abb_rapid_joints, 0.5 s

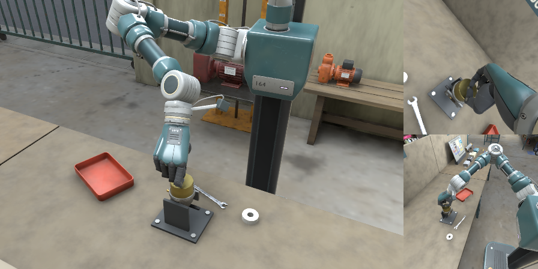R joints 121 42 -124 109 -105 49 -120, 575 -99 136, 0 -1 -100, 97 23 0, 0, tips 18 35 106, 19 55 108, 6 45 64, -10 42 58, -22 41 52. Torso joints 575. Camera 1126 168 686, -77 -30 -56, -37 93 1
MoveAbsJ [121.0,42.3,-123.6,108.9,-105.3,49.4,-119.6], vmax, fine, tool0;
g_MoveTo 0.0;
Set_thumb [18.2,35.1,106.4];
Set_index [18.8,55.3,108.3];
Set_middle [6.4,44.5,64.3];
Set_ring [-10.0,42.2,57.5];
Set_little [-21.7,41.3,52.1];
Set_torso [575.4];

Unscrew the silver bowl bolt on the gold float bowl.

MoveAbsJ [117.0,46.8,-119.8,103.6,-86.5,41.1,-160.3], vmax, fine, tool0;
Set_thumb [21.2,57.3,91.5];
Set_index [23.6,34.4,92.3];
Set_middle [6.4,44.5,63.3];
Set_ring [-10.0,42.9,56.8];
Set_little [-21.7,41.3,51.0];
